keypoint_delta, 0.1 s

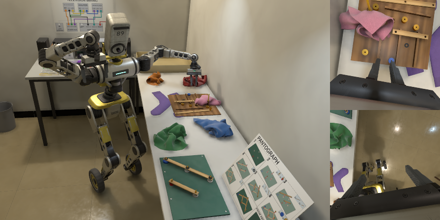R -333 577 1280, 0 100 0, -79 0 -61, 110. L 273 897 1946, 4 93 -36, -100 1 -8, 27. Base. Camera 999, 2 51 86, 100 -5 0

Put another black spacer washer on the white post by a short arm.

R500500500 L534535511514473447513473454 B500500500
